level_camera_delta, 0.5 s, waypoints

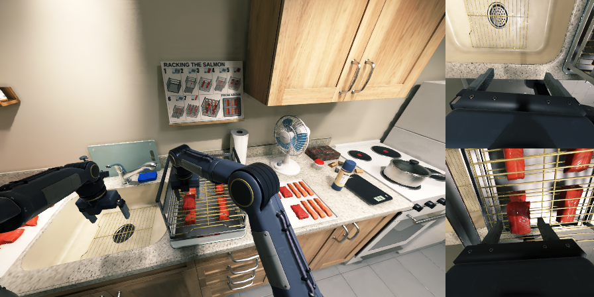R -153 537 450, 0 100 0, 99 0 14, 75. L -432 530 344, 0 100 0, 99 0 14, 110. Base. Head -8 32. Camera 887, 0 53 85, 100 0 0

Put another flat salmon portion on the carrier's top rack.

R638385533500498500500 L501500500500500500500 B500500500
